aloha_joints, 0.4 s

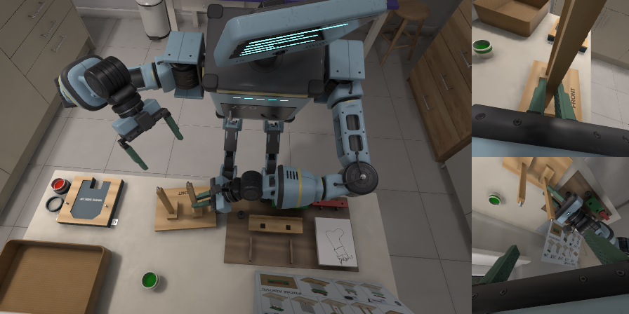R joints 115 70 -43 127 -68 91 -171, 397 -255 387, 34 44 -83, -80 60 -1, 110. L joints 102 12 -94 102 -123 27 18, 437 -190 131, 12 -86 -50, -99 -14 0, 15. Torso joints 389. Base. Camera 750 -47 973, -51 -2 -86, -7 100 1
[1.778, 0.217, -1.640, 1.773, -2.144, 0.477, 0.318, 0.13, 2.007, 1.229, -0.756, 2.215, -1.189, 1.590, -2.977, 1.00, 0.389, 0.000, 0.000, 0.000]

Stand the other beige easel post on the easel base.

[1.757, 0.216, -1.646, 1.759, -2.157, 0.465, 0.307, 0.07, 2.007, 1.230, -0.756, 2.215, -1.188, 1.589, -2.978, 1.00, 0.389, 0.000, 0.000, 0.000]
